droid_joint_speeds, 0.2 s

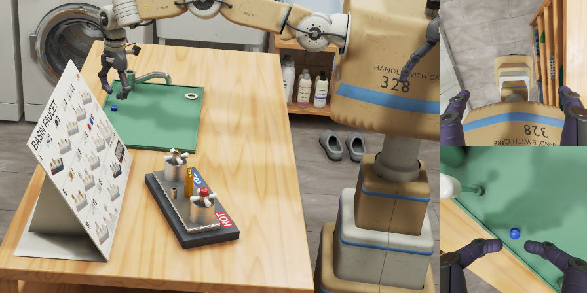R joints 16 105 -81 36 -49 60 -2, 5 -812 910, 0 0 -100, 64 76 0, 28, tips 0 -23 130, 0 22 130. L joints 165 -12 -120 81 -41 77 -70, 282 -8 1187, 0 0 -100, 0 -100 0, 126, tips 0 75 146, 0 -74 147. Torso joints 465. Base. Camera 1831 -332 1810, -87 -8 -48, -13 99 8

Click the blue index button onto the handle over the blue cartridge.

[0.03, -0.01, 0.00, 0.02, -0.01, -0.04, 0.00, 0.78, 0.000, 0.000, 0.000, 0.000, 0.000, 0.000, 0.00, 0.00, 0.00, 0.00, 0.00, 0.00, 0.00, 0.00, 0.000, 0.000, 0.000, 0.000, 0.000, 0.000, 0.000, 0.000, 0.000, 0.00]
